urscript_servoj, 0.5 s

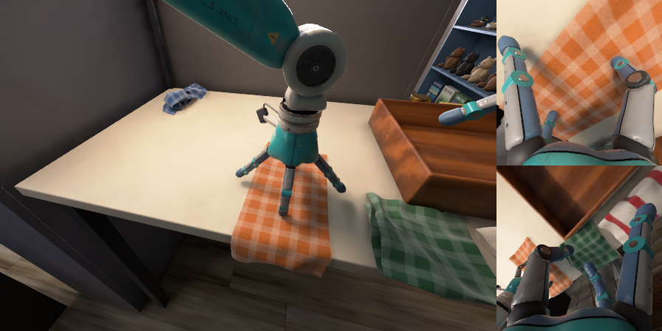R joints 101 68 -108 130 74 -59 -92, 401 -237 172, 28 0 -96, -96 2 -28, 26, tips 0 -20 123, 90 0 114, 0 20 123, -96 0 109. L joints 85 16 -102 77 -89 61 79, 431 15 12, 0 0 -100, 100 2 0, 111, tips 0 62 124, 92 0 112, 0 -62 123, -96 0 109. Torso joints 528. Base. Head 14 40. Camera 158 21 281, 74 19 -64, 25 -97 0
servoj([1.7653, 1.1822, -1.8881, 2.2772, 1.2946, -1.0296, -1.6077]) # right
rq_move(202) # right
set_thumb([0.000, -0.020, 0.123]) # right
set_index([0.090, 0.000, 0.114]) # right
set_middle([0.000, 0.020, 0.123]) # right
set_ring([-0.096, 0.000, 0.109]) # right
servoj([1.4785, 0.2792, -1.7758, 1.3473, -1.5617, 1.0605, 1.3823]) # left
rq_move(30) # left
set_thumb([0.000, 0.062, 0.124]) # left
set_index([0.092, 0.000, 0.112]) # left
set_middle([0.000, -0.062, 0.123]) # left
set_ring([-0.096, 0.000, 0.109]) # left
set_torso([0.528])
set_base([0.000, 0.000, 0.0000])
set_head([0.2485, 0.7006])

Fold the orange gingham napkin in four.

servoj([1.7652, 1.1816, -1.8880, 2.2757, 1.2957, -1.0293, -1.6089]) # right
set_index([0.093, 0.000, 0.111]) # right
servoj([1.4660, 0.2622, -1.7616, 1.2640, -1.5340, 1.0748, 1.3067]) # left
rq_move(25) # left
set_thumb([0.000, 0.065, 0.123]) # left
set_index([0.095, 0.000, 0.109]) # left
set_middle([0.000, -0.063, 0.123]) # left
set_head([0.2483, 0.6993])
